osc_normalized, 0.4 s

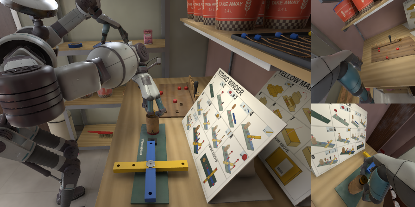R 518 -511 1001, 1 0 -100, -9 -100 0, 12, tips 11 35 133, 39 79 135, 9 56 86. L 509 15 1203, 0 0 -100, -100 0 0, 119, tips 21 14 152, 30 -130 154, 6 -130 154. Camera 270 -1134 1406, 35 81 -47, 91 -41 -2

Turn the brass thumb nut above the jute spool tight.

[0.000, 0.001, 0.000, 0.000, 0.000, 0.000, 1.00, 0.045, 0.055, -0.011, -0.033, -0.053, -0.020, 0.000, 0.000, 0.000, 0.000, 0.001, 0.000, 0.000, 0.000, 0.000, -1.00, 0.000, 0.000, 0.000, 0.000, 0.000, 0.000, 0.000, 0.000, 0.000]
